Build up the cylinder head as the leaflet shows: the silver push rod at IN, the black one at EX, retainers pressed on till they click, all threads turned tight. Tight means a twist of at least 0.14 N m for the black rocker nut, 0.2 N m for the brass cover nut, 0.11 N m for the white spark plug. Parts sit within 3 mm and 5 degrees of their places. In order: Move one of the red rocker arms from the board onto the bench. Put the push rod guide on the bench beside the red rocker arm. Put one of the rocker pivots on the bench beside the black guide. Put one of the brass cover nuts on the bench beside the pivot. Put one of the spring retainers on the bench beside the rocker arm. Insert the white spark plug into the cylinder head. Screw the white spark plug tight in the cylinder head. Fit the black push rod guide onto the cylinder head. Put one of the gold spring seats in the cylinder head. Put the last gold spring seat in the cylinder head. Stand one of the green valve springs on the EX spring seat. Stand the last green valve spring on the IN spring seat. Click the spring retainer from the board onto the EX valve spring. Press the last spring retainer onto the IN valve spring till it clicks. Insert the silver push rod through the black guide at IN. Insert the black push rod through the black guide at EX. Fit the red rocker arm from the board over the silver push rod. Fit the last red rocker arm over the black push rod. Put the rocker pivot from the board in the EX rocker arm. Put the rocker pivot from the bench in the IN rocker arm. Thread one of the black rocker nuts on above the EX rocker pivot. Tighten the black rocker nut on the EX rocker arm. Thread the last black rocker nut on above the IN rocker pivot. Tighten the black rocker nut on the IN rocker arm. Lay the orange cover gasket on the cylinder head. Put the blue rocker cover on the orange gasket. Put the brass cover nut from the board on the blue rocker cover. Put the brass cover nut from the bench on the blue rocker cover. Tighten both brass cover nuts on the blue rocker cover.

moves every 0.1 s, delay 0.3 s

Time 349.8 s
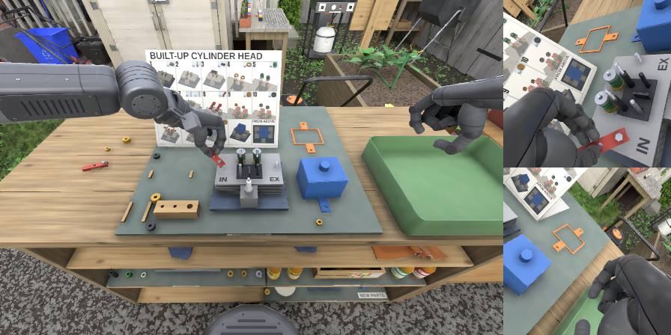C547 R580563323501600500474500597016t518525606i517568608m506543574r490540566l478539559e634543252 L475589346500600500428499431003t515462623i523445624m507443624r490457556l478459551e392529297 E500545

L519495505501525500500e514501509
L511505504500515499500i500502500m499508496e505500503
L504510503500507500500m499506497
L500508504500503500500
L499506503t500505504i501498502m500499503r500503510l501502509
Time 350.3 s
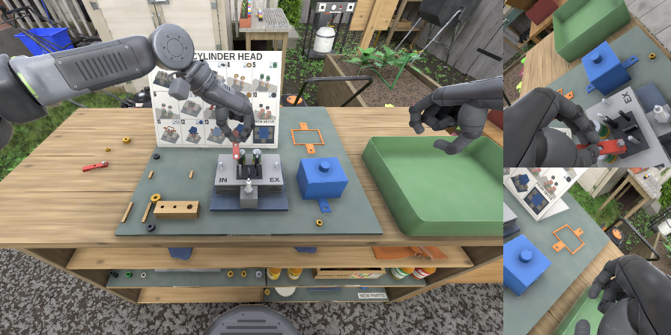C547 R580563323501600500474500597016t518525606i517568608m506543574r490540566l478539559e634544251 L491581348500600500400500492000t515456621i523447623m506446623r490457556l478459551e405540309 E500545

L499503503t500504504i501500502m500500503
Lt500502503i501502502m500502502
Lt500498500i500501500m500501500
Lt501490497i498506498m500505498r500500499l500500499
Lt502485494i498508496m500508496r500500497l500500497
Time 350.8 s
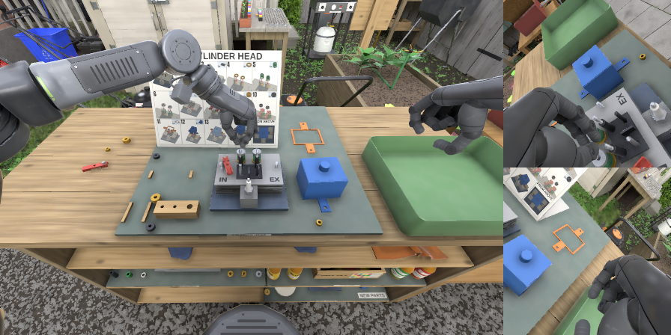C547 R580563323501600500474500597016t518525606i517568608m506543574r490540566l478539559e634543251 L491583348500600500400500496000t515460625i524446626m506447625r490460565l479461559e406541310 E500545

Lt502486495i499505497m500507497
R499502502 L499502502t501495499i500500499m500502500r500500497l501500497
Lt501496499i500499500m499501500r500500497
L499501503t500497499i501498500r500499498l500499499
Lr500499501l500500501
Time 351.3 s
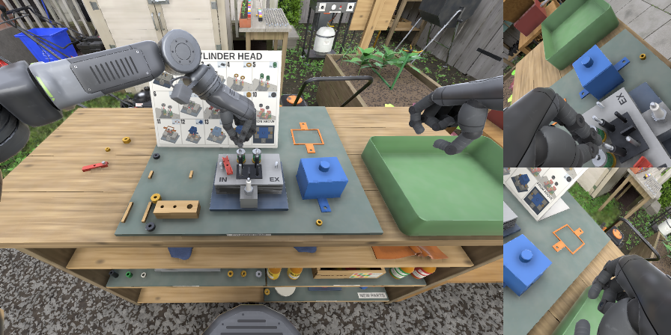C547 R580563323501600500474500597016t518525606i517568608m506543574r490540566l478539559e634543251 L491583349500600500400500496000t514457624i523452625m507450625r490460563l479461557e406541310 E500545

hold
Lr500500502l500500502
Ll500500501
Lr500500501l500500501
hold
hold
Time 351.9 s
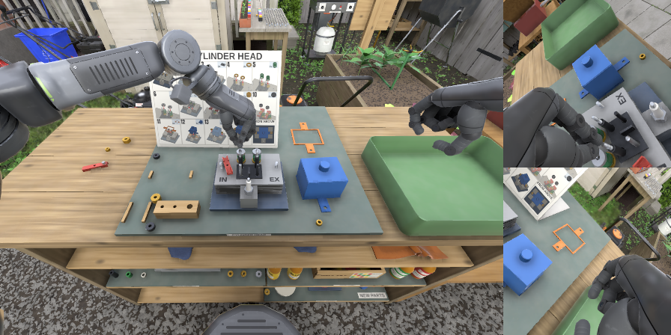C547 R580563323501600500474500597016t518525606i517568608m506543574r490540566l478539559e634544251 L491583348500600500400500496000t514459625i524452625m506449625r490459563l479460557e406541310 E500545

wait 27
Li500499500
hold
hold
Lt501496499
hold
hold
hold
hold
hold
hold
hold
hold
hold
hold
hold
hold
hold
Li501498500
hold
hold
hold
hold
Lr500500501
hold
hold
hold
hold
hold
hold
hold
hold
hold
hold
Li500498500
hold
hold
hold
hold
Lr500500499
hold
hold
hold
Lt500496498
hold
hold
Lt500495499m500502499l500500499
Li501499500r500500499
L499499503r500500498l500500498
L499495503t501496499i501498500
L498487502t500497499m500501500r499500500l501500500
L496480502500498500500r500500502l501500502
L487477499500494500500t500497499r500500502
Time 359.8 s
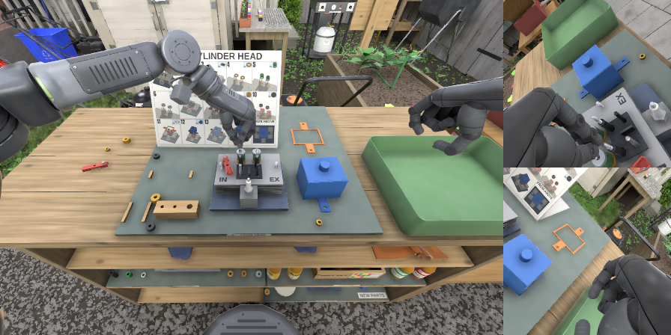C548 R580563323501600500474500597016t518525606i517568608m506543574r490540566l478539559e634544251 L491583348500600500400500496000t514459625i524452625m506450625r490459562l478460556e406541309 E500545

L476478495500489500500
L462484491500482500500r500500501l500500501e455478463
L451490487499477500500e447480452
L445493484499475500500i500498500e446487446
L445495484500474500500e450494443
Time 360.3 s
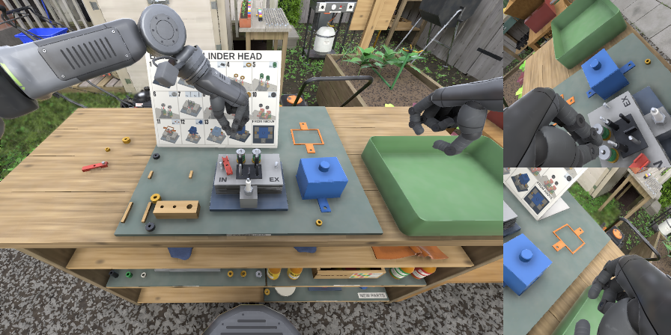C548 R580563323500600500474500597016t518525606i517568608m506543574r490540566l478539559e634544251 L486573346500600500401500488000t514459625i524452625m506449626r490459564l479460558e400536306 E500545

L444494484500473500500e453498439
L445495484499473500500t501496499e459503439
L445495485499474500500e465508440
L444495484499473500500
L444494484499473500500
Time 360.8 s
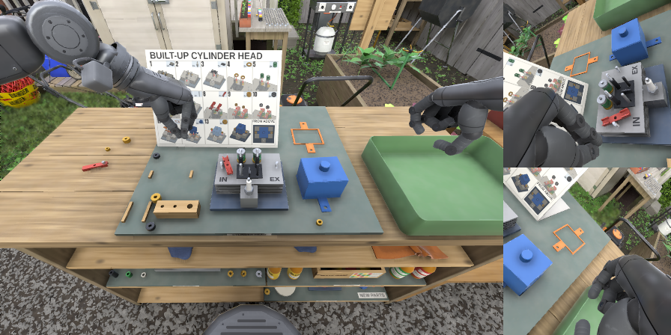C547 R580563323501600500474500597016t518525606i517568608m506543574r490540566l478539559e635544251 L456568337500600501419501441000t514459625i523452625m506449626r490459564l479460558e375533278 E500545

L445495484499474501500
L449495486499476501500
L457496488499480501500
L470497493499486500500
L482499497499492500500
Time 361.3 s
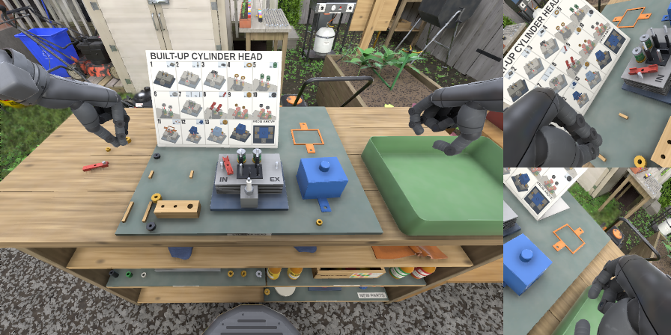C547 R580563324501600500474500597016t518525606i517568608m506543574r490540566l478539559e635544252 L430566328501600500452501412000t514459625i523452625m506449626r490459564l479460558e365540259 E500545

L491500500
L496500502500499500500
L499500502t500496499
hold
hold
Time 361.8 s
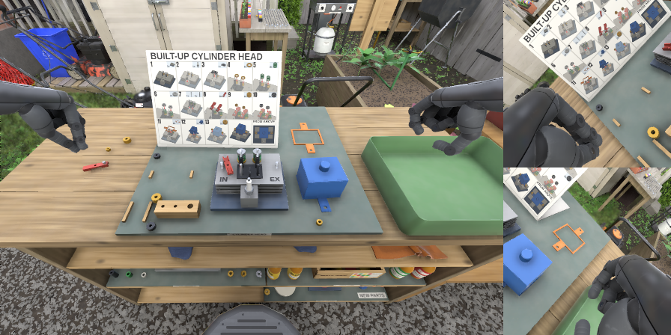C547 R581564324501600500474500597016t518525606i517568608m506543574r490540566l478539559e635544252 L416564323500600500474500404000t514459625i523452625m506449626r490459564l479460558e362546250 E500545

hold
hold
L498500503
hold
L498500502
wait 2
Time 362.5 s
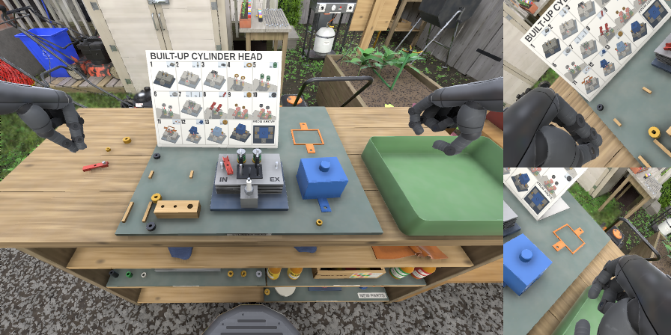C547 R580563324501600500474500597016t518525606i517568608m506543574r490540566l478539559e635544252 L415564324500600500474500403000t514459625i523452625m506449626r490459564l479460558e362546250 E500545

hold
hold
hold
hold
hold
hold
hold
hold
hold
hold
hold
hold
hold
hold
hold
hold
hold
hold
hold
hold
hold
hold
hold
hold
hold
hold
hold
hold
Lt501496499
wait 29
Li500499500
hold
hold
hold
hold
hold
hold
hold
hold
hold
hold
hold
hold
hold
Li501498500
hold
Lt500497499
hold
hold
hold
hold
hold
hold
hold
hold
hold
hold
hold
hold
hold
hold
Lt501496499
hold
hold
hold
hold
hold
hold
hold
hold
hold
hold
hold
hold
hold
hold
hold
hold
hold
hold
hold
hold
hold
hold
hold
Li500499500
hold
hold
hold
hold
hold
hold
hold
hold
hold
Li501498500
hold
Lt500497499
hold
hold
hold
hold
hold
hold
Li500498500
hold
hold
Lt501496499
hold
hold
hold
hold
hold
hold
hold
hold
hold
hold
hold
hold
hold
hold
hold
hold
hold
hold
hold
hold
hold
hold
Lt500497499
hold
hold
hold
hold
Li501498500
Lt500501500i501493502m500502499
Lt500517503i503475505m499510486
Lt499530503i500457503m498513467r500500501
Lt500547498i494456499m500506456l500500501
Lt501536496i492468496m501496466r500500501
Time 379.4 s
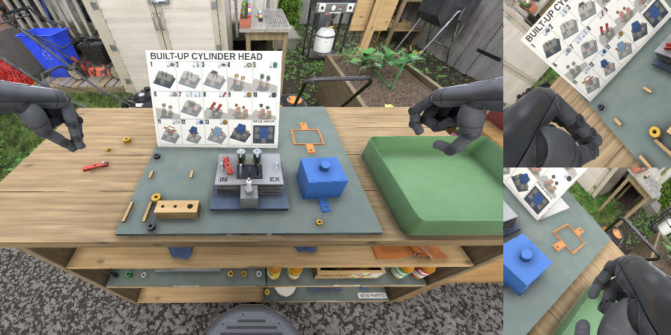C547 R580563324501600500474500597016t518525606i517568608m506543574r490540566l478539559e635544252 L415564323500600500474500403000t514460625i524449626m506450625r490459564l479460558e362546250 E500545

Lt501524495i494481495r500500501
Lt501509498i495491497
hold
L500501502t501499500i499500500m500500499
L503503504499499498500i500501500
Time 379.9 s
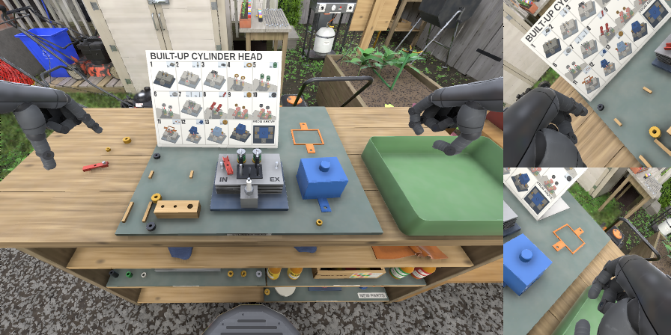C547 R580563324501600500474500597016t518525606i517568608m506543574r490540566l478539559e635544252 L415564323500600500474500403068t514510624i518397625m506457575r490459566l479460559e362546250 E500545

L509505506499497494500t500494501
L519509510498495488500t500493501i500505501
L530514514497492482500t500495501i500506502
L539518518496489477500t500491502i500512503m500500499r500500499l500500499
L544520520496488473500t500499500i500503500m501500500r500501500l500501500
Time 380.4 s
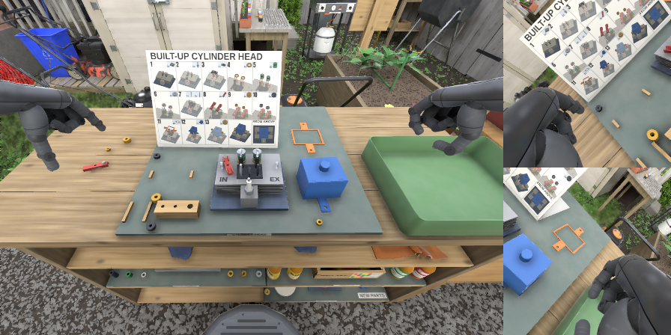C547 R580563324501600500474500597016t518525606i517568608m506543574r490540566l478539559e635544252 L418565325506600499477501403066t515508624i515396624m506457574r490459566l479460559e363546252 E500545

L546522521497488472500e500504498
L546522521498487472500m500500501r500500501e498504498
L547522520500487471500e500506502
L547523519501487471500
L542521517502488474500
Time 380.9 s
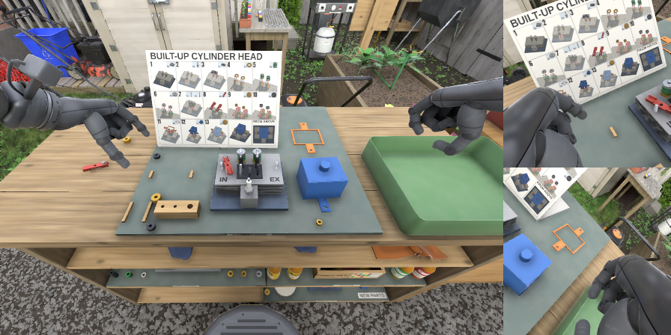C547 R580563324501600500474500597016t518525606i517568608m506543574r490540566l478539559e635544252 L442574333548588499497500400057t515503625i515403625m507457574r490460566l478461559e365544260 E500545

Re503509486 L538519514503490477500e502524511
L534517513503491479500e504533512
R498500502500500500500 L533520514503491480500
L531521514503491481500
L524523510502493484500
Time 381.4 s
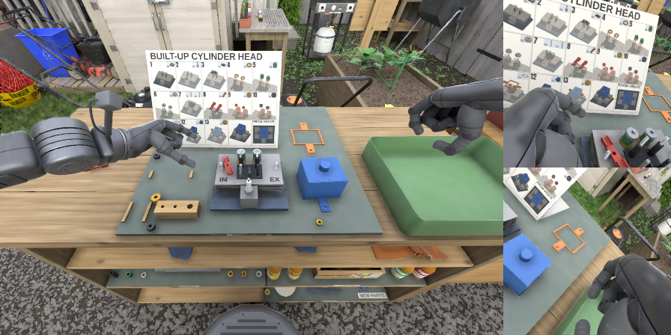C547 R580563324501600500474500597016t518525606i517568608m506543574r490540566l478539559e634543251 L465583341579561512516499401059t515503624i515403625m506457574r490460566l478461559e368549271 E500545

L513520507501495490500
L505516504
L501511502e497513490
L499507502500500500500e495508489
L499504502e494502490
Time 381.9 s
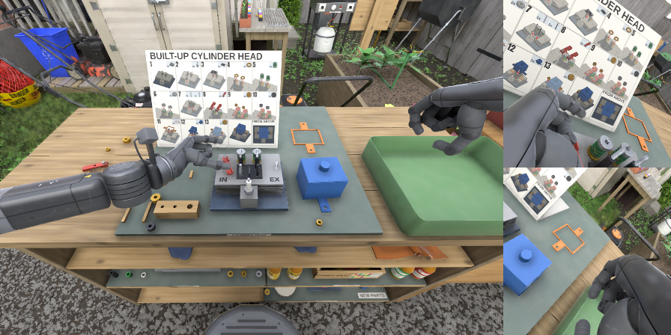C547 R580563324501600500474500597016t518525606i517568608m506543574r490540566l478539559e634543251 L480593347590535525528496404059t515503624i515403625m506457574r490460566l478461559e375571281 E500545

Le495498492
hold
hold
hold
L499503502
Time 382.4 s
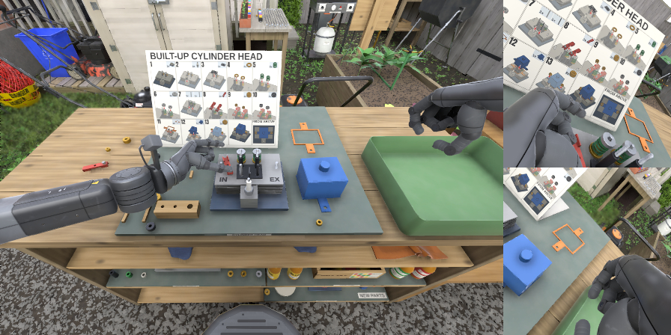C547 R580563324501600500474500597016t518525606i517568608m506543574r490540566l478539559e634543251 L480595347590535526529496404059t515503624i515403625m506457574r490460566l478461559e375574280 E500545

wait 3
L500506502
L501510503500500499500
L501515503e498514489
L500518503e498516487
L499517502e497512488
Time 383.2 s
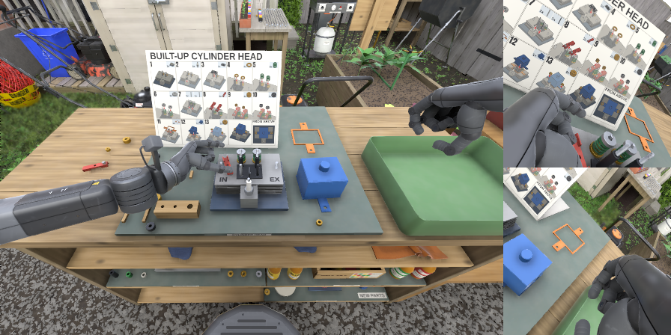C547 R580563324501600500474500597016t518525606i517568608m506543574r490540566l478539559e634543251 L481596347590535526529497404059t515503624i515403625m506457574r490460566l478461559e376575280 E500545

L499514502e496509488
L500511502e496508488
L500507502e496505489
L499505502e495502490
hold
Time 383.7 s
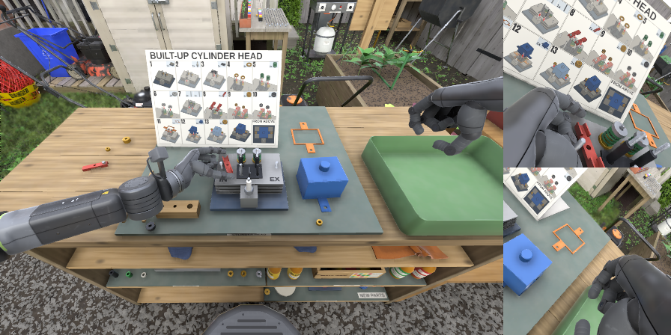C547 R580563323501600500474500597016t518525606i517568608m506543574r490540566l478539559e634543251 L481602347591534526529496404059t515503624i515403625m506457574r490460566l478461559e377581278 E500545

hold
Lt499497500i499504500
Lt499495500i499506500
Lt500495500i500506500
Lt500495500i499506500
Lt500495500i499506500
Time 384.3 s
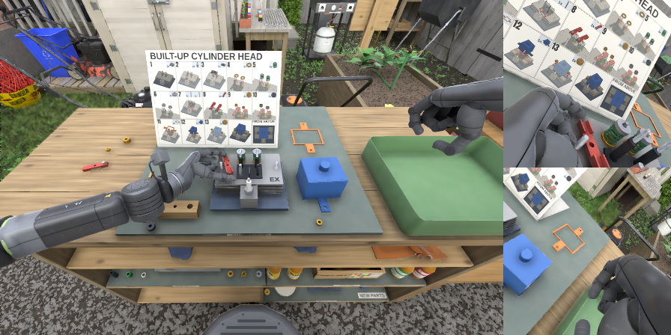C547 R580563324501600500474500597016t518525606i517568608m506543574r490540566l478539559e634543251 L481604347591534526529497404056t515502624i516405625m506457574r490460566l478461559e377583278 E500545

Lt500495500i499506500
Lt500495500i499506500
Li500506500m500500499r500500499
Lt501488500i501514500m500500497r500500497l500499498
Lt501480499i501521499l501499497
Lt501479499i501521499m500500497r500500497
Lt501477498i501522498m500500497r500500497l501499498
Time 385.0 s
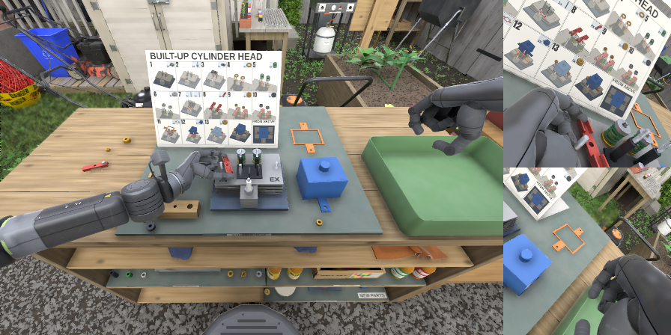C547 R580563324501600500474500597016t518525606i517568608m506543574r490540566l478539559e634543251 L481604347591534526529497404046t515495624i515412625m506457574r490460566l478461559e377583278 E500545

Lm500500497r500500497l500500498
Lm500500497r500500497l500500498
Lm500500497r500500497l500500498
hold
L500501502m500500497r500499497l500499498
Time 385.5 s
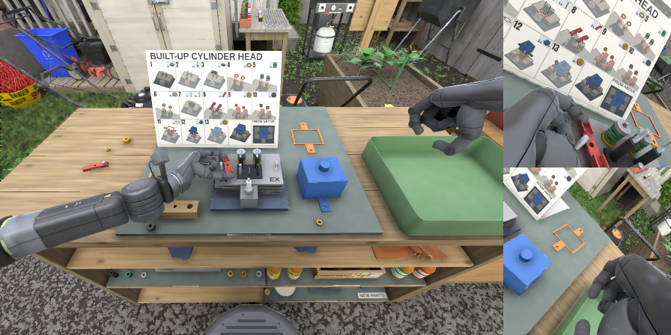C547 R580563324501600500474500597016t518525606i517568608m506543574r490540566l478539559e634543251 L481604347591534526529497404043t515494624i516414625m506456569r491460561l479460555e377583278 E500545

L500499502
L499496502
L499495502t501478498i500521498m500499498r499499499l500499499
L499491503
L499488502
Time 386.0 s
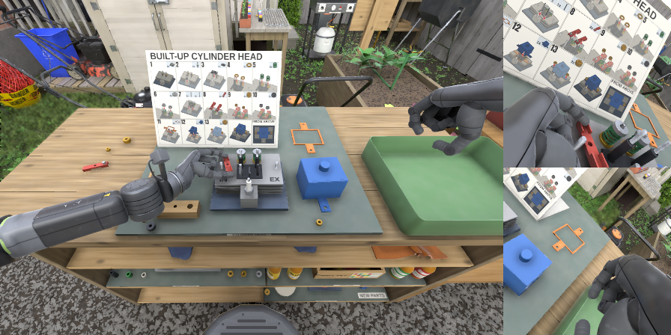C547 R580563324501600500474500597016t518525606i517568608m506543574r490540566l478539559e634543251 L481602347591534526529497404040t515491624i516417625m506456565r491459557l479459552e377583278 E500545

L499490502t502480498i502522497r500498499
L499493502
hold
L499500502
hold
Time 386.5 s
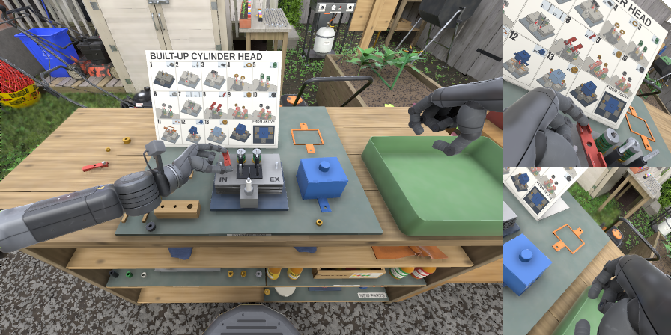C547 R580563324501600500474500597016t518525606i517568608m506543574r490540566l478539559e634543251 L481597347590534526529496404039t514490624i515416626m506455563r490457556l478458551e376580279 E500545

hold
L495501502500500501500
L489501503499500503500
L480500503499501507500
L471500503498501511500
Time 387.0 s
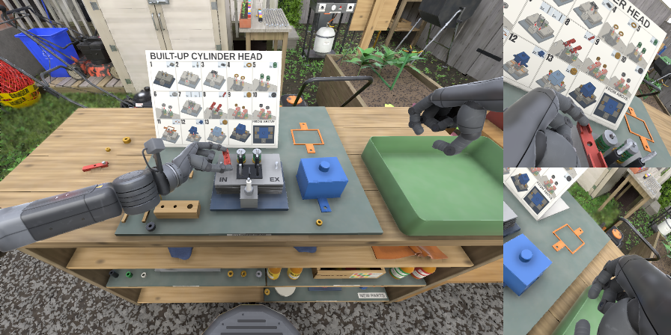C547 R580563324501600500474500597016t518525606i517568608m506543574r490540566l478539559e634543251 L480596347590534526529497404039t514490624i515416626m506455563r490457556l478458551e376579278 E500545

L465501503497501516500
L462502504496501520500
L461504504495502525500
L461505503494502528500e489468482
L461507503493502530500
